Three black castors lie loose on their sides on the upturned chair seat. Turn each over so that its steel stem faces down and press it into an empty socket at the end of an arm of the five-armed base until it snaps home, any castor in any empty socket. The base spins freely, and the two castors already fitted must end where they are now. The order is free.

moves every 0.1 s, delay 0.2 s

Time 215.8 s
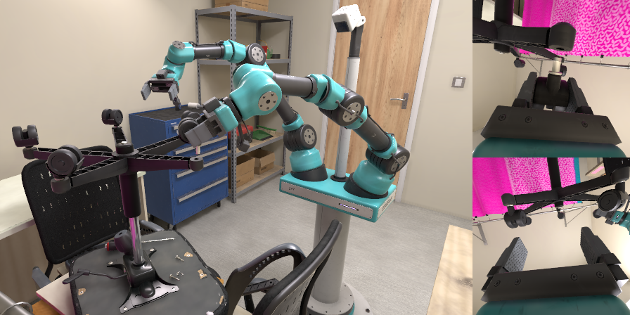C518 R427534527483545413598500481094 L469547422415549480522499402048

L500508500
L501507500
L500507501
L500503501
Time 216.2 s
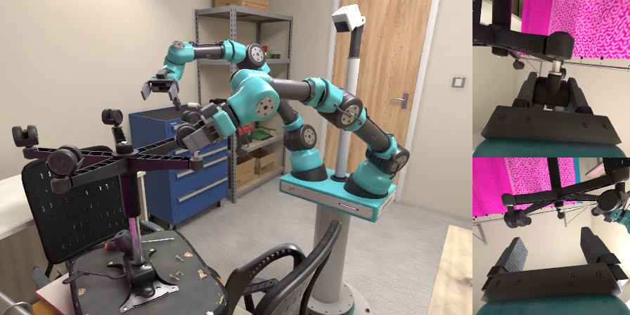C518 R427534527483545412598500481094 L469550422415549480522499403048

hold
hold
hold
L500502501
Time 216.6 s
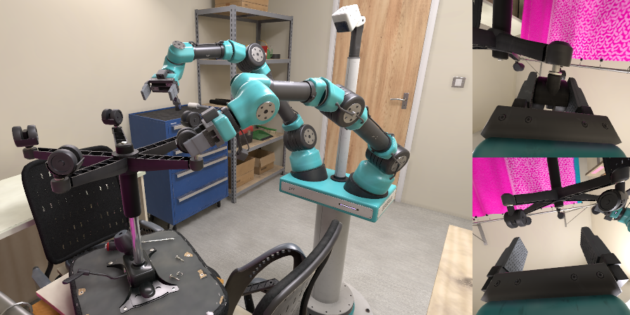C518 R427534527483545413598500481094 L469551422415549480522499403048

L501505503
L504506507
L506506512
L508503517
L508502520
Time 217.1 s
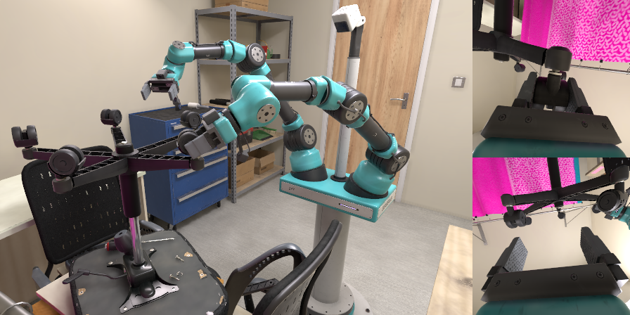C518 R427534527483545412598500481094 L470553424415549480522499403048

L507502518
L505502513
L503502506
L501502501500500500515
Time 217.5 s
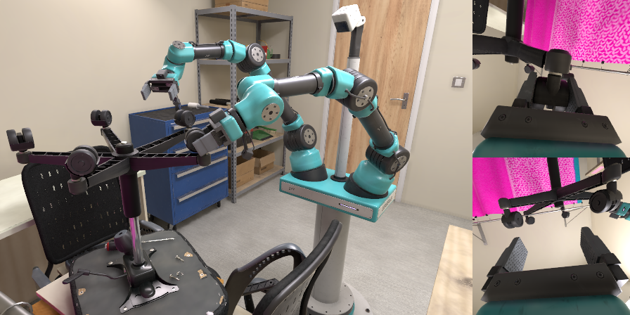C518 R427534527483545412598500481094 L473553431415549480522499403048

R500500500
hold
hold
L499500500500500499500
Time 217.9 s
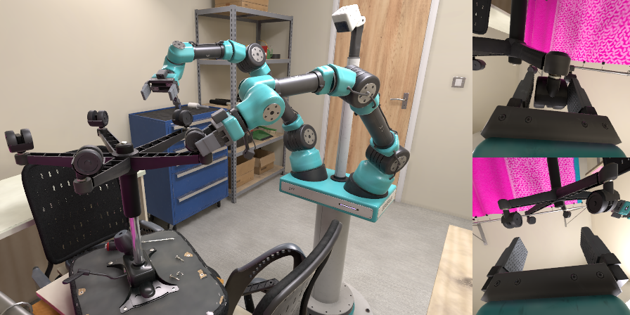C518 R427534527483545412598500481094 L474554432415549480522499403063

L494501499501500497500
L490502497502500495500
L487503496502500493500
L486502495502500492500
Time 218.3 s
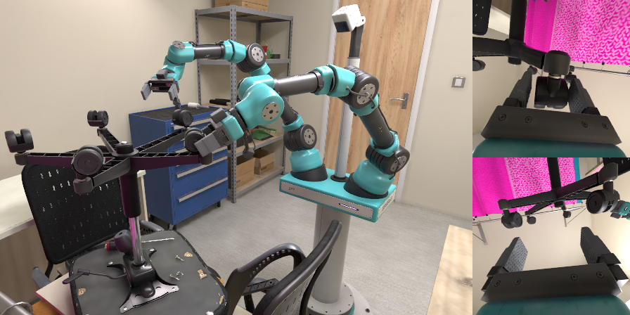C518 R427534527483545413598500481094 L473554432416550480522499403063

L486503496502500493500
L489503496502500494500
L494502498
hold
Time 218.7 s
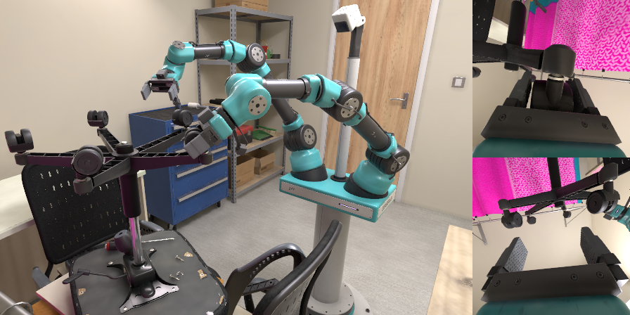C518 R427534527483545413598500481094 L467555430423561483522500402063

hold
L499501500500499500460
L499501500500499500460
L500501500500500500460
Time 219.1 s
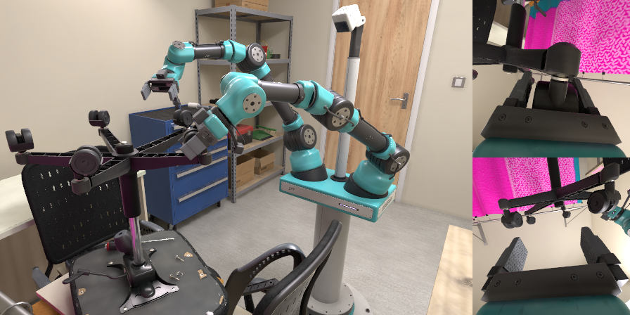C518 R427534527483545413598500481094 L466556430424562483522500402063

L499501500500500500460
L499501500499500500490
L499501500499500500490
L499501500500500500490
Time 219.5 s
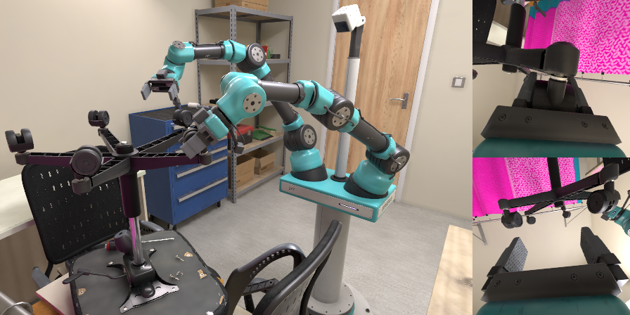C518 R427534527483545413598500481094 L466556430424562482523500403048

hold
hold
hold
hold
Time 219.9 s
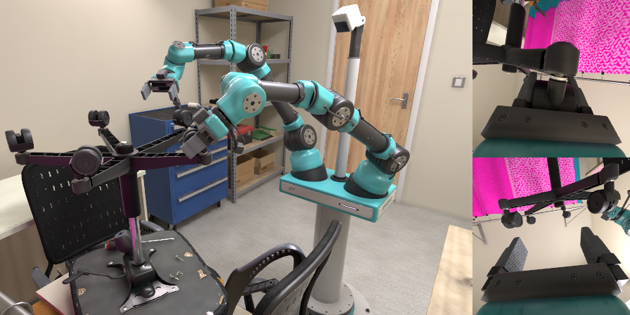C518 R427534527483545413598500481094 L466556430424562483523500403048

L500498501498500506500
L502494501497500511500
L503489501498500510500
L503488501498500507500
L502497501
